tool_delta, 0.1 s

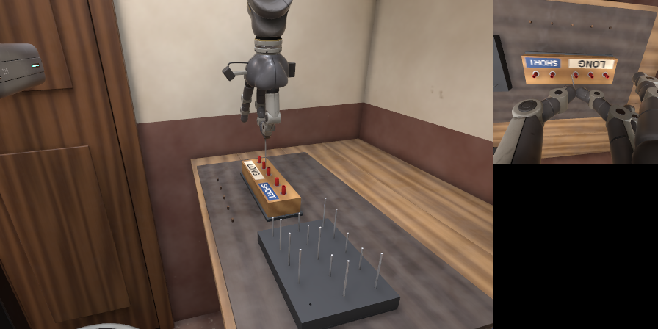R 40 202 693, -3 99 11, -25 -12 96, 0, tips 0 -12 176, 30 95 176, 0 10 178, -30 94 176. Camera 397, -1 40 92, 100 3 0

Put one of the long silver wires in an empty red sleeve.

R492548512500500500501t500506498i500500500m500490496r500500500
